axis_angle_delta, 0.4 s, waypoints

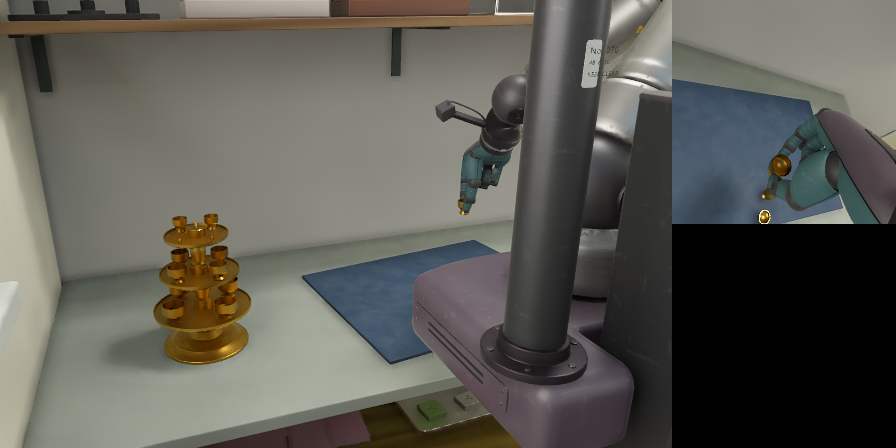R 464 -101 247, 7 15 -99, 92 -39 0, 11, tips 15 28 124, 15 64 125, 6 45 63, -10 42 56, -22 42 51. Base. Camera -417 456 569, 89 -31 -34, -33 -94 -1

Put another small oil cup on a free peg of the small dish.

position: 2.5 16.9 2.2; rotation: 0.01 0.01 1.00 17.2; gripper: 0.0; thumb: 0.1 0.9 -0.3; index: 0.1 -1.0 -0.3; middle: 0.0 0.0 0.0; ring: 0.0 0.0 0.0; little: 0.1 0.0 0.0
base: 0.0 0.0 0.0
